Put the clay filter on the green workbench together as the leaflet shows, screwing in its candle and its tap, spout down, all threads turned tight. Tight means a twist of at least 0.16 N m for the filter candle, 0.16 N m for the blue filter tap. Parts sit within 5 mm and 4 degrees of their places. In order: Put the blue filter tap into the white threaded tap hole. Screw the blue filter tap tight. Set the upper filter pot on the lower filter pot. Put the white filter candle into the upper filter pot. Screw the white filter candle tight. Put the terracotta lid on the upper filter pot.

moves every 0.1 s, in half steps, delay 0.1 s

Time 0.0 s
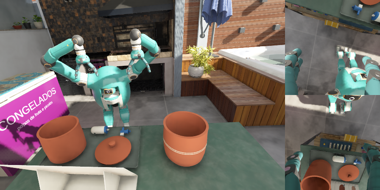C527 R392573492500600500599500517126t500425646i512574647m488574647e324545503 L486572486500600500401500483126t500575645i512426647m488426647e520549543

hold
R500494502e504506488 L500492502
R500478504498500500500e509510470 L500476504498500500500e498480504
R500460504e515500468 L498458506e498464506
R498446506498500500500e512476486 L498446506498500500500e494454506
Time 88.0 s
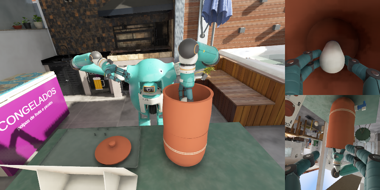C527 R469562425570542443556516581055t500463645i512535647m488535647e373555507 L540583386503600501498502400043t500531645i512469647m488471646e586548439

L502500500
hold
R500502500 Lt500491498i500508498m500505499
R496510496504502504500t500504500i500497500m500497500 L502502500t500497500i500503500m500502500
R492524488512504506500t500502500i500499500m500499500 L502504500t500501500i500499500m500499500
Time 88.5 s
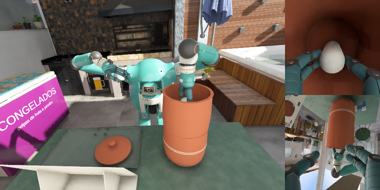C527 R468563425570544443556515581054t500464645i512535647m488535647e373555507 L540583386503600502498502400044t500531645i512469647m488471646e586548438

R484546478522506512500t500505499i500496499m500496499 Lt500502500i500498500m500498500
R475566468530508517500t500499500i500500499m500499500 Lt500503500i500496500m500497500
R469582463536512523500t500499500i500501500m500501500 L502496500t500503500m500497500
R467590459540514525500i500501501m500501501 L500484500m500497500
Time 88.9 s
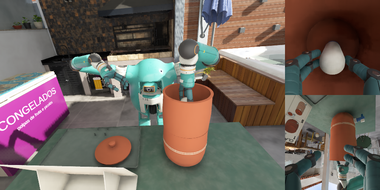C527 R463577419560563450560506580050t500466645i512533646m488533646e375556498 L541583386503600502498502400050t500534646i512466647m488468646e586548438

R465596457540516527500m500501500e523504428 L500466500498500500500m500498500e490478508
R463598455541518529500e527504426 L498450502496500500500m500498500e488470514
R463596457539520531500e533506423 L500428506486500502500e500454526
R465596457539520531500e539510421 L502414510478500504500e515446536
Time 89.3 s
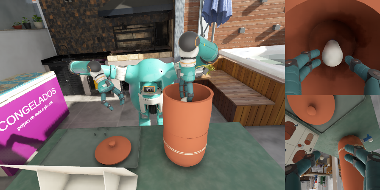C527 R455599409539586467570496571052t500465645i512534647m488534646e380557482 L540572386502600497498497400053t500536646i512465647m488466646e585541442

R465596457537520531500 L510410520470500507500
R467594457533520531500 L519412530466500509500
R471586460529520532500 L533422545470502511500
R475572466524516528500 L549440561476502510500
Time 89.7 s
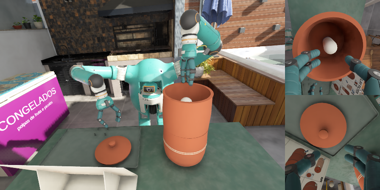C527 R447619400514598487580497559052t500465645i512534647m488534646e390562465 L544554392496597474498474403053t500536646i512465647m488466646e596533451

R482550476516512520500 L563462575484502510500e595498564
R490530486508508512500 L572480585488502510500e601512572
R496512494 L574500587490502510500e601526576
R500504500 L571518583492504510500e595536580
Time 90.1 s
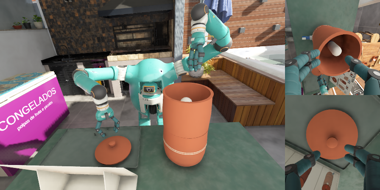C527 R445627397503600495584500554052t500465645i512534647m488534646e396564459 L559549409489592463499463407053t500536646i512465647m488466646e618536467

R500500500500500500500 L563540573494504510500
L555562563494502508500
L547578553496502506500
L539582545498502506500
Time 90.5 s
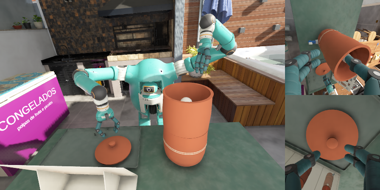C527 R445627397503600495584500554052t500465645i512534647m488534646e396564459 L571561423482589459500458409053t500536646i512465647m488466646e635547485

L531570535498502504500
L522550526498500502500
L512528514
L504512504
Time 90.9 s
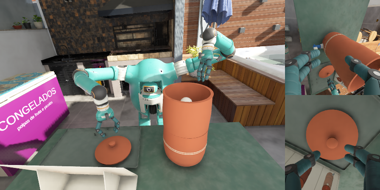C527 R445627397503600495584500554052t500465645i512534647m488534646e396564459 L576573429480588457501456410053t500536646i512465647m488466646e641553496

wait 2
L500500500
hold
R500502500i500499499
R500512500t500501500m500499500
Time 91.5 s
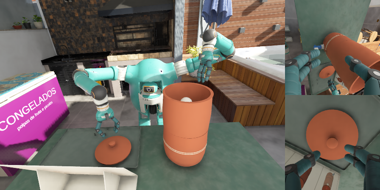C527 R444627397503600495584500554052t500465645i512534647m488534646e396564459 L576573429480588458501457410053t500536646i512465647m488466646e641553497

R500526500e502504498
R500546498
R500556498
R500560498
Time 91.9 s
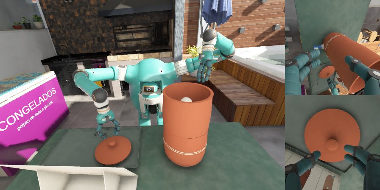C527 R445634397503600495584500554050t500466645i512533646m488533646e396568458 L576573429480588458501457410053t500536646i512465647m488466646e641553497

R502548498
R502532500
R500516500t500504500i500497500m500496500
R500508500i500496500m500495500
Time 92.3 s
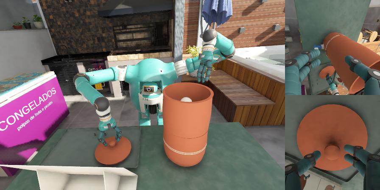C527 R445643397504600495584500554050t500466645i512533646m488533646e396571457 L576573429480588458501457410053t500536646i512465647m488466646e641553497

R500506498t500504500
Rt500504500i500496500m500495500
R500502500t500504500i500496500m500495500
Rt500504500i500496500m500495500
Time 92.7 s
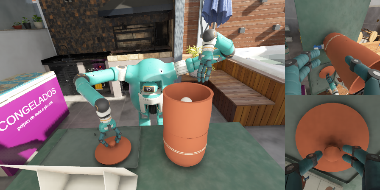C527 R445644396504600495584500554040t500471645i512528646m488528646e396572457 L576573429480588458501457410053t500536646i512465647m488466646e641553497

Rt500504500i500496500m500495500
Rt500499500i500496500m500495500
Rt500499500i500496500m500495500
Ri500496501m500501500
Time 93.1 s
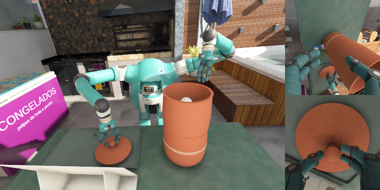C527 R445644396504600495584500554033t500472645i512523646m488522647e396572457 L576573429480588458501457410053t500536646i512465647m488466646e641553497

R500498500i500496501m500501500
R498492500i500496500
R498482500t500505499i500497499m500495499
R500466500t500511497i500493497m500490497
R498450500t500513497i500491497m500489497e500472506
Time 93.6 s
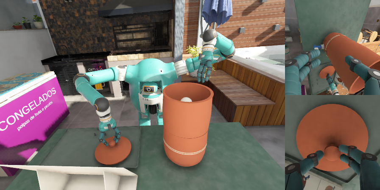C527 R445641397503600495584500554030t500474645i512520647m488521646e396570457 L576573429480588458501457410053t500536646i512465647m488466646e641553497

R490434502t500513496i500490497m500489497e496464510
R488438504t500496502i500503502m500504502
R492470504t500498503i500500502m500501502
R498490500t500498503i500500502m500501502
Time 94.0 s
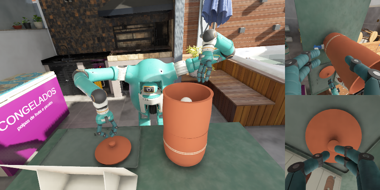C527 R443629397503600495584500554014t500483643i512514645m488514645e395564460 L576573429480588458501457410053t500536646i512465647m488466646e641554496

Ri500497501
R500500500t500504500i500496500m500497500 L500500500
Rt500504500i500495500m500496500
Rt500504501i500495500m500496501
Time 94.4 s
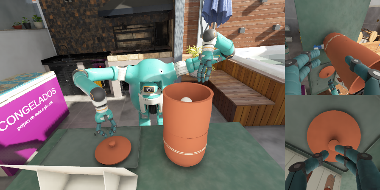C527 R443629397503600495584500554011t500484645i512512647m488513646e395564460 L576573429480588458501457410053t500536646i512465647m488466646e641554496

Rt500504500i500495500
Rt500504500i500495500m500496500
Rt500497500i500507500m500505500
R500502500t500487500i500517500m500514500
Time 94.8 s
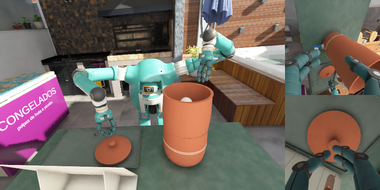C527 R443629397503600495584500554002t500489645i512506647m488509647e395564460 L576573429480588458501457410053t500536646i512465647m488466646e641554496

Rt500479500i500523500m500520500
R502506500t500481500i500521500m500520500
R502508500i500513500m500513500
R502510500t500495500
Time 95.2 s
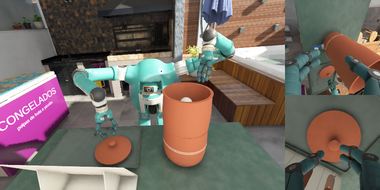C527 R443630397503600495584500554043t500469646i512529647m488529647e395565459 L576573429480588458501457410053t500536646i512465647m488466646e641554496

R502510500
R504510500
R504510498
R502510498
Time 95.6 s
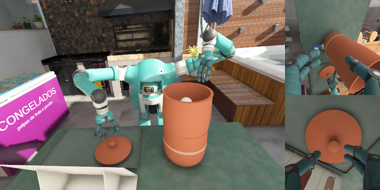C527 R443632397503600495584500554049t500466646i512533647m488533647e395566459 L576573429480588458501457410053t500536646i512465647m488466646e641554496

R500510500
R502510500
R502510500
R502510500
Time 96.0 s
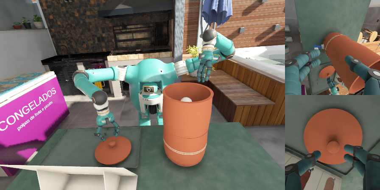C527 R444634397503600495584500554050t500466646i512533647m488533647e396567458 L576573429480588458501457410053t500536646i512465647m488466646e641554496

R502510500
R502512500
R502516500
R502522498
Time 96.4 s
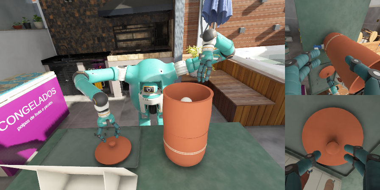C527 R444637397503600495584500554050t500466646i512533647m488533647e396568458 L576573429480588458501457410053t500536646i512465647m488466646e641554496

R502526498
R502528498
R502528500
R500520500
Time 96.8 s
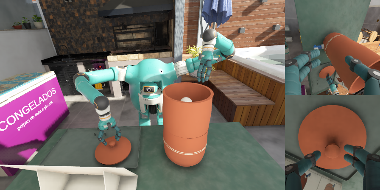C527 R445642396503600495584500554050t500466646i512533647m488533647e396571457 L576573429480588458501457410053t500536646i512465647m488466646e641554496

R500514500t500504500i500496500m500495500
R500508500t500505500i500495500
R500504500t500505500i500495500m500495500
R500502498t500505500i500495500m500495500
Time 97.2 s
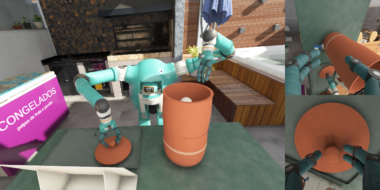C527 R445645396504600495584500554043t500469646i512529647m488529647e396572457 L576573429480588458501457410053t500536646i512465647m488466646e641554496

Rt500505500i500495500m500494500
R500500500t500506500i500495500
Rt500503500i500495500m500494500
Rt500500499i500495500m500494500
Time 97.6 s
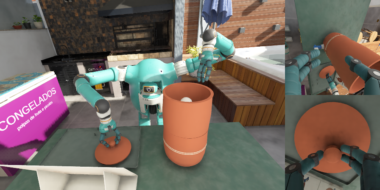C527 R445645396503600495584500554033t500474646i512524647m488524647e396572457 L576573429480588458501457410053t500536646i512465647m488466646e641554496

Rt500502500i500499500m500499500
Rt500512497i500494498m500493498
Rt500522493i500487496m500487495
Rt500528488i500482493m500481492
Rt500526489i500482493
Rt500526489i500481493m500480492
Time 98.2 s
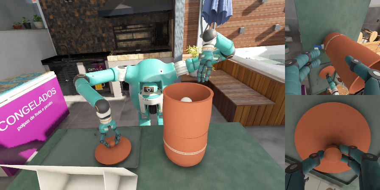C527 R445645396504600495584500554028t500476645i512522646m488522647e396572457 L576573429480588458501457410053t500536646i512465647m488466646e641554496

hold
R500498500m500480493 L500502500
R500490500 L500508500
R500480500 L500514500
R500462500e502478502 L500518500
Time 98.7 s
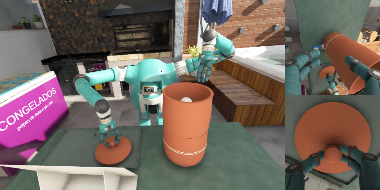C527 R445645396504600495584500554028t500476645i512522646m488522647e396572457 L576574429480588458501457410053t500536646i512465647m488466646e641554497

R498446500e500468506 L500520502
R494424502500502500500 L502514502
R488410504 L500508500
R478398504500504500500
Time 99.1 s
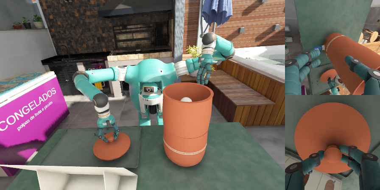C527 R444632397503600495585500553028t500476645i512522646m488522647e395565459 L576577429480588458501457410053t500536646i512465647m488466646e641555498

R470392507
R464384509500506500500e492454526
R464382509500506500500e498454522
R462380509500506500500e502454520
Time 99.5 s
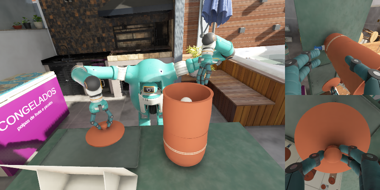C527 R437608398503600494586500550028t500476645i512522646m488522647e394556464 L576578429480588458501457410053t500536646i512465647m488466646e641555498

R464382509500506500500e506458516
R464382509500506500500e510462512
R464382509500506500500e516462508
R464382509500506500500e524456504
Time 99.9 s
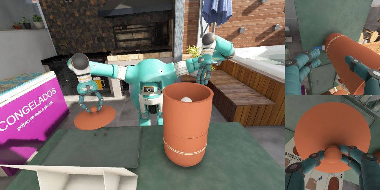C527 R429583400503600494588500547028t500476645i512522646m488522647e395547467 L576578429480588458501457410053t500536646i512465647m488466646e641554498

R464382509502506502500e532448503
R464384509502506502500e544434507
R466386509500504500500e554428511 Le502500502
R472404508500504500500e562432509
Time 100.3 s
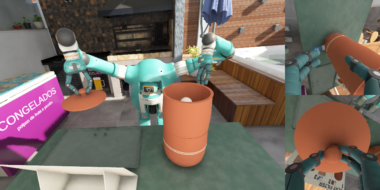C527 R421558402503600495590499543028t500476645i512522646m488522647e405533469 L576577429480588457501457410053t500536646i512465647m488466646e641554499

R476434504e562448503
R484436504498502502500e558450509 L502496500e502502504
R488458504498502502500e550468503
R492480500e532488497
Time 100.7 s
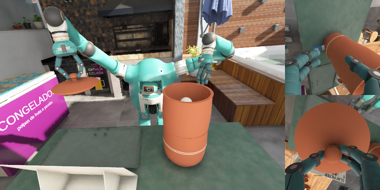C527 R416544403503600495591499541028t500476645i512522646m488522647e417524469 L576578429480588458501457410053t500536646i512465647m488466646e641555498

R498482500498502500500e514488504 Le500500502
hold
hold
hold
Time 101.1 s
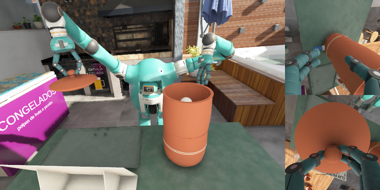C527 R415542402503600495592499540028t500476645i512522646m488522647e419523469 L576578429480588458501457410053t500536646i512465647m488466646e642555498

hold
hold
R502500504 L500500502
hold
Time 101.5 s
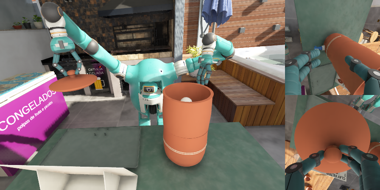C527 R415542403503600495592500540028t500476645i512522646m488522647e418523469 L576578429480588458501457410053t500536646i512465647m488466646e642555498

hold
hold
B500501503
B500504511
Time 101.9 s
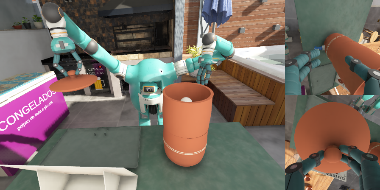C527 R416542403503600495592500540028t500476645i512522646m488522647e418523469 L576578429480588458501457410053t500536646i512465647m488466646e642555499

B500508524
B501512538
B501516550
L504502500 B500520560
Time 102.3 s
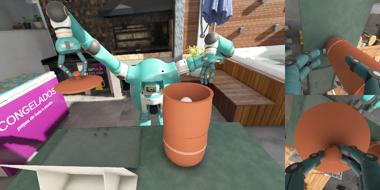C527 R430542395503600495588500548028t500476645i512522646m488522647e429523460 L588578435484588456508457410053t500536646i512465647m488466646e649555512

B500523567
B500524573
B500525575
B500525574
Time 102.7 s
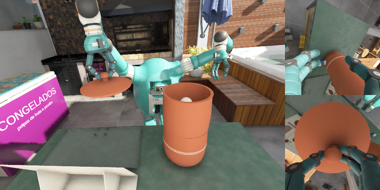C527 R469542381504600496576500565028t500476645i512522646m488522647e456523444 L615578453493588454527457414053t500536646i512465647m488466646e658555543

B500524572
B500521566
B500519558
B500516548
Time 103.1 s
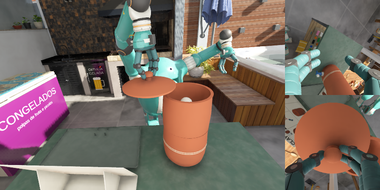C527 R510542376505600497561500579028t500476645i512522646m488522647e483523435 L638578477503588453544457421053t500536646i512465647m488466646e661555572

B500512537
B500507524
B500503511
hold
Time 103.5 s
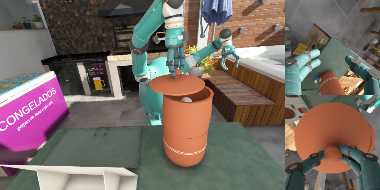C527 R530542377505600497553500585028t500476645i512522646m488522647e494523433 L647578489507588454552457426053t500536646i512465647m488466646e661555584

hold
hold
hold
hold
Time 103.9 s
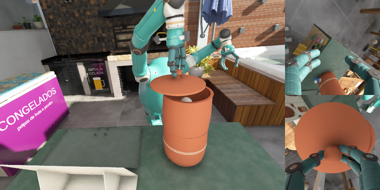C527 R529542376505600497553500585028t500476645i512522646m488522647e493523433 L646578489508588454552457426053t500536646i512465647m488466646e661555584

hold
hold
R506500506
R516504514
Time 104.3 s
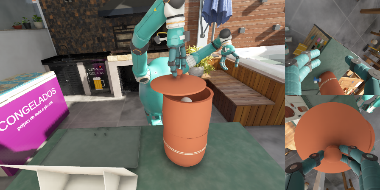C527 R529542377505600497553500585028t500476645i512522646m488522647e493523433 L646578489508588454552457426053t500536646i512465647m488466646e661555584

R532510523
R543516529500500498500
R547522531
R541524529
